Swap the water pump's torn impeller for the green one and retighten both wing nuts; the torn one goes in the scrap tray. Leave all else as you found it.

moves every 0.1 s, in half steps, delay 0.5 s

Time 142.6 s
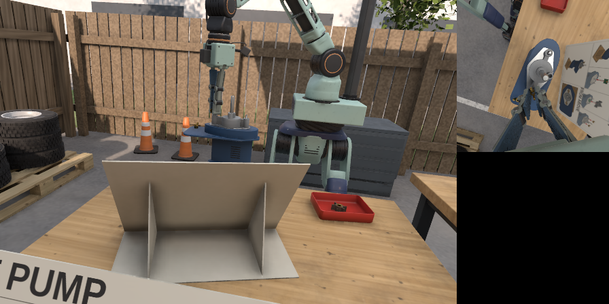C519 R493541469499600499536500407011e541436535

R501502502500620500500
R501502502500620500500
R501502502502618499500e517498478
R501502502502620499500
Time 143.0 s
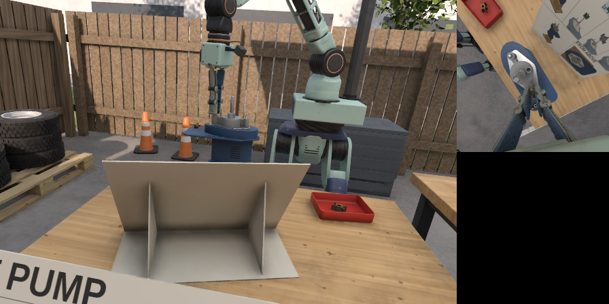C519 R493541469500600500440500420012e546434528

R501502502502612499500
R501502502502570499500
hold
hold
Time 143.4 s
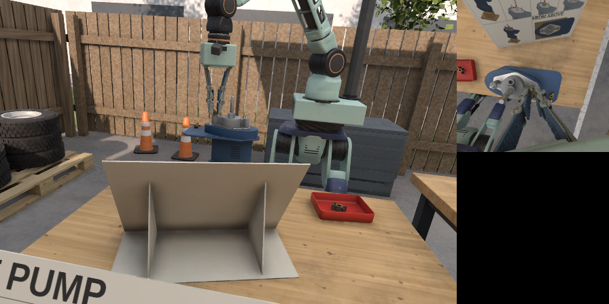C519 R493541469500600499400500497011e551432523

hold
R501502502500500500513
hold
hold
